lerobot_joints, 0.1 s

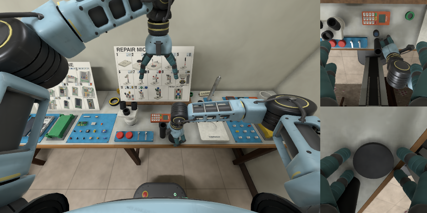R joints 81 33 -104 113 -105 76 53, 377 -75 814, 0 0 -100, -87 -50 0, 62, tips 19 -39 131, 19 39 131, -19 39 131, -19 -39 131. L joints 115 7 -91 64 -68 103 -31, 495 4 1135, 0 0 -100, 0 -100 0, 112, tips 19 66 131, 19 -66 131, -19 -66 131, -19 66 131. Torso joints 674. Base. Head 0 50. Camera 131 0 1370, 64 0 -77, 0 -100 0
{"right_j1.pos": 81.2, "right_j2.pos": 32.9, "right_j3.pos": -104.2, "right_j4.pos": 113.2, "right_j5.pos": -105.1, "right_j6.pos": 75.8, "right_j7.pos": 53.4, "right_grip.pos": 55, "right_thumb_x.pos": 18.6, "right_thumb_y.pos": -38.8, "right_thumb_z.pos": 131.0, "right_index_x.pos": 18.6, "right_index_y.pos": 39.0, "right_index_z.pos": 131.3, "right_middle_x.pos": -18.6, "right_middle_y.pos": 39.0, "right_middle_z.pos": 131.2, "right_ring_x.pos": -18.6, "right_ring_y.pos": -39.0, "right_ring_z.pos": 131.3, "left_j1.pos": 115.1, "left_j2.pos": 7.4, "left_j3.pos": -90.5, "left_j4.pos": 64.4, "left_j5.pos": -68.4, "left_j6.pos": 103.0, "left_j7.pos": -30.7, "left_grip.pos": 100, "left_thumb_x.pos": 18.6, "left_thumb_y.pos": 66.1, "left_thumb_z.pos": 131.0, "left_index_x.pos": 18.6, "left_index_y.pos": -66.1, "left_index_z.pos": 131.0, "left_middle_x.pos": -18.6, "left_middle_y.pos": -66.1, "left_middle_z.pos": 131.0, "left_ring_x.pos": -18.6, "left_ring_y.pos": 66.1, "left_ring_z.pos": 131.0, "t1.pos": 673.8, "forward.pos": 0.0, "left.pos": 0.0, "turn_left.pos": 0.0, "pan.pos": -0.1, "tilt.pos": 49.9}

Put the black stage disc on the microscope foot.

{"right_j1.pos": 81.1, "right_j2.pos": 32.9, "right_j3.pos": -104.4, "right_j4.pos": 113.3, "right_j5.pos": -105.4, "right_j6.pos": 75.7, "right_j7.pos": 53.5, "right_grip.pos": 47, "right_thumb_x.pos": 18.6, "right_thumb_y.pos": -33.8, "right_thumb_z.pos": 131.0, "right_index_x.pos": 18.6, "right_index_y.pos": 34.0, "right_index_z.pos": 131.3, "right_middle_x.pos": -18.6, "right_middle_y.pos": 34.0, "right_middle_z.pos": 131.2, "right_ring_x.pos": -18.6, "right_ring_y.pos": -34.0, "right_ring_z.pos": 131.3, "left_j1.pos": 115.1, "left_j2.pos": 7.3, "left_j3.pos": -90.5, "left_j4.pos": 64.2, "left_j5.pos": -68.4, "left_j6.pos": 103.0, "left_j7.pos": -30.8, "left_grip.pos": 100, "left_thumb_x.pos": 18.6, "left_thumb_y.pos": 66.1, "left_thumb_z.pos": 131.0, "left_index_x.pos": 18.6, "left_index_y.pos": -66.1, "left_index_z.pos": 131.0, "left_middle_x.pos": -18.6, "left_middle_y.pos": -66.1, "left_middle_z.pos": 131.0, "left_ring_x.pos": -18.6, "left_ring_y.pos": 66.1, "left_ring_z.pos": 131.0, "t1.pos": 673.7, "forward.pos": 0.0, "left.pos": 0.0, "turn_left.pos": 0.0, "pan.pos": -0.2, "tilt.pos": 49.9}
